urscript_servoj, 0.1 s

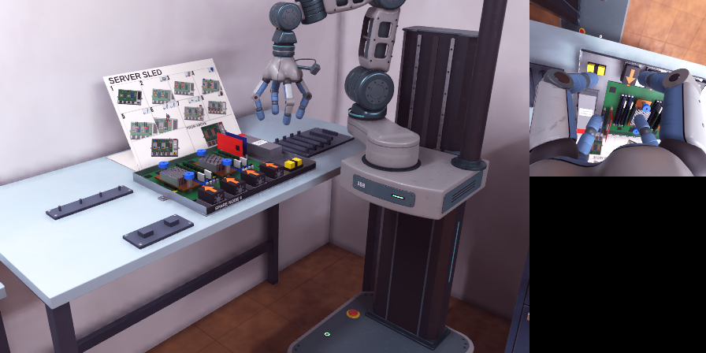R joints 121 -88 -14 123 -5 68 4, 206 -273 185, 5 0 -100, 85 -53 4, 89, tips 0 -53 157, 55 0 157, 0 55 157, -54 0 157. Torso joints 580. Base. Camera 1237 655 584, -66 -64 -39, -69 72 0
servoj([2.1124, -1.5390, -0.2414, 2.1441, -0.0904, 1.1948, 0.0645])
rq_move(113)
set_thumb([0.000, -0.053, 0.157])
set_index([0.055, 0.000, 0.157])
set_middle([0.000, 0.055, 0.157])
set_ring([-0.054, 0.000, 0.157])
set_torso([0.580])
set_base([0.000, 0.000, 0.0000])

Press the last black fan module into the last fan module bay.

servoj([2.1222, -1.5386, -0.2743, 2.1507, -0.0128, 1.2667, -0.0181])
rq_move(115)
set_index([0.054, 0.000, 0.157])
set_middle([0.000, 0.054, 0.157])
set_base([0.000, 0.000, 0.0003])
